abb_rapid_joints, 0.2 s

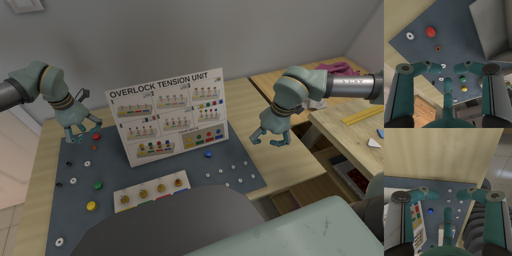R joints 95 76 -112 125 -126 89 48, 357 -379 137, 0 0 -100, -91 42 0, 36, tips 0 -26 132, 23 13 133, -23 13 133. L joints 86 32 -99 76 -119 94 -74, 583 213 135, 0 0 -100, -1 -100 0, 26, tips 0 21 132, 18 -10 133, -18 -10 132. Torso joints 390. Base. Head -18 51. Camera 97 -25 658, 59 -20 -78, -32 -95 0
T_ROB_R: MoveAbsJ [94.9,75.6,-112.4,124.6,-125.7,89.0,48.5], vmax, fine, tool0;
T_ROB_R: g_MoveTo 36.4;
T_ROB_R: Set_thumb [0.0,-26.2,132.5];
T_ROB_R: Set_index [22.9,12.8,132.6];
T_ROB_R: Set_middle [-22.7,13.1,132.7];
T_ROB_L: MoveAbsJ [86.4,31.9,-99.0,76.3,-118.5,93.9,-74.0], vmax, fine, tool0;
T_ROB_L: g_MoveTo 25.5;
T_ROB_L: Set_thumb [0.0,20.6,132.2];
T_ROB_L: Set_index [17.9,-10.3,132.5];
T_ROB_L: Set_middle [-18.3,-10.5,132.4];
Set_torso [389.7];
Set_base [0.0,0.0,0.0];
Set_head [-18.4,51.5];

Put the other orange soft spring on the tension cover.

T_ROB_R: MoveAbsJ [94.9,75.5,-112.4,124.5,-125.6,89.0,48.5], vmax, fine, tool0;
T_ROB_R: Set_index [22.8,12.2,132.5];
T_ROB_R: Set_middle [-23.0,13.4,132.6];
T_ROB_L: MoveAbsJ [83.9,30.9,-99.5,70.6,-117.8,91.1,-79.8], vmax, fine, tool0;
T_ROB_L: g_MoveTo 25.7;
T_ROB_L: Set_thumb [0.0,21.2,132.0];
T_ROB_L: Set_index [17.8,-10.7,132.4];
T_ROB_L: Set_middle [-18.3,-10.6,132.3];
Set_base [-0.1,-0.1,0.0];
